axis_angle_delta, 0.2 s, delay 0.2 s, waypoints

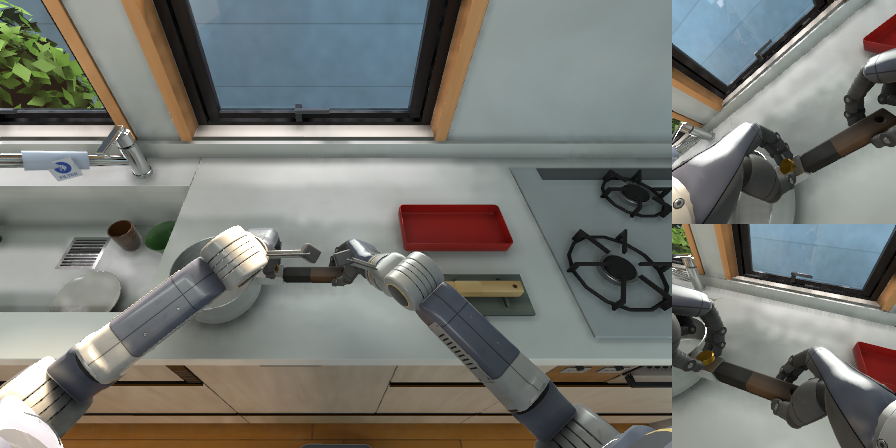R 479 0 62, 1 50 -87, 100 -1 1, 22, tips 15 29 124, 24 66 125, 6 66 125, -10 43 56, -22 42 51. L 477 132 90, 1 1 -100, -100 -6 -1, 16, tips 15 -32 124, 24 -63 125, 6 -63 125, -10 -43 56, -22 -41 51. Base. Camera 110 0 672, 64 0 -77, 0 -100 0

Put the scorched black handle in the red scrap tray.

right position: 0.0 0.0 0.0; rotation: 0.02 0.99 0.10 0.4; gripper: 0.7; thumb: 0.3 2.9 -1.1; index: -0.2 -1.5 -0.5; middle: -0.1 -1.5 -0.7; ring: 0.0 0.0 0.0; little: 0.0 0.0 0.0
left position: -0.1 0.2 0.0; rotation: 0.02 0.01 -1.00 33.9; gripper: 2.3; thumb: 0.0 0.5 0.0; index: 0.0 -0.3 0.0; middle: 0.0 -0.4 0.0; ring: 0.0 0.0 0.0; little: 0.1 0.1 0.1
base: 0.0 0.0 0.0
